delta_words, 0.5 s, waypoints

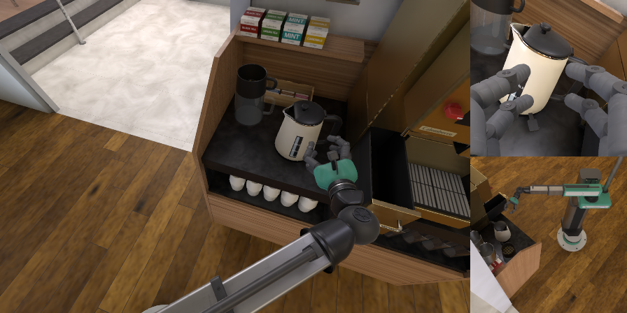R 252 478 357, 4 26 96, 91 -42 7, 34, tips 18 -25 146, 18 25 147, -18 25 146, -18 -25 146. Camera 703, 1 83 56, 100 -1 0

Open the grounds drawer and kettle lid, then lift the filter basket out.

R left 20 up 28 away 134 tipaway 7 cw 4 tipleft 25t500500500i500500500m500500500r500500500
